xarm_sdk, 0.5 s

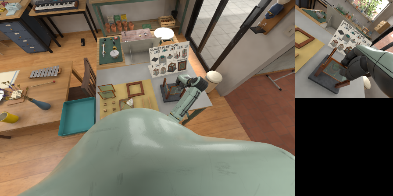R 499 -372 218, 6 1 -100, 99 -9 6, 0, tips 19 47 148, 30 63 150, 8 63 149, -13 52 67. Camera 92 -15 934, 45 -11 -89, -23 -97 0
arm.set_servo_cartesian([498.9, -371.5, 217.7, 176.7, -0.9, 84.8])
arm.set_gripper_position(0)
arm.move_thumb(19.2, 46.6, 147.7)
arm.move_index(30.3, 63.2, 149.9)
arm.move_middle(8.1, 63.5, 149.4)
arm.move_ring(-13.3, 52.2, 67.1)

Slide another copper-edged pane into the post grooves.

arm.set_servo_cartesian([498.1, -371.7, 141.9, 176.5, -0.7, 84.7])
arm.move_thumb(20.5, 63.7, 141.0)
arm.move_index(28.6, 54.4, 146.6)
arm.move_middle(7.4, 56.0, 145.6)
